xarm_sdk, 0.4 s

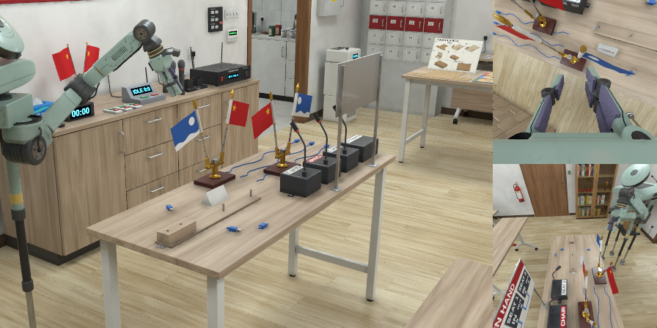R 702 310 1186, 43 17 -89, -11 -96 -24, 38. Base. Camera 1166 -1951 1625, -8 95 -31, 100 9 1
arm.set_servo_cartesian([702.0, 310.3, 1186.4, -164.9, -23.4, -12.8])
arm.set_gripper_position(269)
base.move(0.0, 0.0, 0.0)

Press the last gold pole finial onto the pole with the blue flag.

finish()
